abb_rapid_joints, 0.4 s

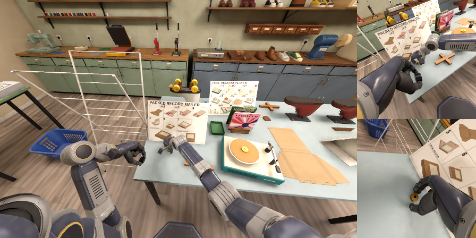R joints -24 38 -17 46 10 -46 0, 565 111 17, 0 0 -100, 81 59 0, 38, tips 15 20 125, 24 73 126, 6 73 126, -10 40 66, -22 39 59. L joints 15 10 15 127 43 -113 -9, 364 195 238, -10 -41 -91, -97 23 1, 9, tips 15 -31 124, 15 -65 125, 7 -45 63, -10 -43 55, -22 -42 50. Torso joints 691. Base. Camera 116 8 737, 72 6 -69, 8 -100 0
T_ROB_R: MoveAbsJ [-23.6,38.1,-17.0,45.8,10.5,-45.7,-0.3], vmax, fine, tool0;
T_ROB_R: g_MoveTo 38.0;
T_ROB_R: Set_thumb [14.5,20.4,124.5];
T_ROB_R: Set_index [23.7,73.4,125.7];
T_ROB_R: Set_middle [6.0,73.4,125.8];
T_ROB_R: Set_ring [-9.8,40.4,65.7];
T_ROB_R: Set_little [-21.6,39.5,59.1];
T_ROB_L: MoveAbsJ [14.9,9.6,15.1,126.5,42.9,-113.4,-9.3], vmax, fine, tool0;
T_ROB_L: g_MoveTo 9.2;
T_ROB_L: Set_thumb [14.7,-30.6,123.8];
T_ROB_L: Set_index [15.0,-65.0,124.7];
T_ROB_L: Set_middle [6.8,-44.6,62.8];
T_ROB_L: Set_ring [-9.7,-43.1,55.5];
T_ROB_L: Set_little [-21.7,-41.6,50.5];
Set_torso [690.8];
Set_base [0.0,0.0,0.0];

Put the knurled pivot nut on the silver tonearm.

T_ROB_R: MoveAbsJ [-23.6,38.1,-17.0,45.7,10.4,-45.6,-0.3], vmax, fine, tool0;
T_ROB_R: g_MoveTo 26.3;
T_ROB_R: Set_thumb [14.5,26.4,124.5];
T_ROB_R: Set_index [23.7,67.4,125.7];
T_ROB_R: Set_middle [6.0,67.4,125.8];
T_ROB_R: Set_ring [-9.9,40.5,65.7];
T_ROB_R: Set_little [-21.4,39.4,59.1];
T_ROB_L: g_MoveTo 0.0;
T_ROB_L: Set_thumb [16.3,-48.5,117.8];
T_ROB_L: Set_index [18.4,-47.5,118.5];
T_ROB_L: Set_middle [6.7,-44.1,63.5];
T_ROB_L: Set_ring [-9.9,-42.9,55.6];
T_ROB_L: Set_little [-21.2,-41.2,50.9];
Set_base [0.0,-0.2,0.0];
